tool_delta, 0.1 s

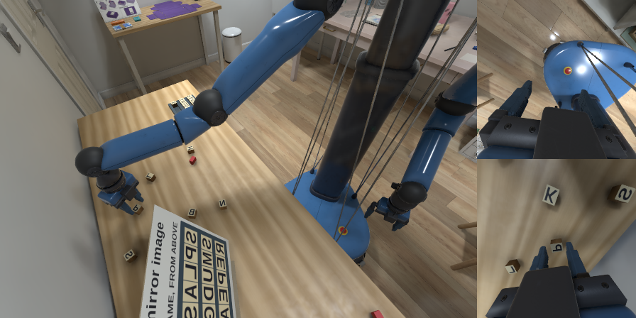R -376 616 331, 0 100 0, -39 0 -92, 38. L 530 872 364, 0 100 0, -84 0 54, 94. Base. Camera 1448, -4 77 63, 100 6 0

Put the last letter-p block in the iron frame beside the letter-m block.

R500500517 B500500500
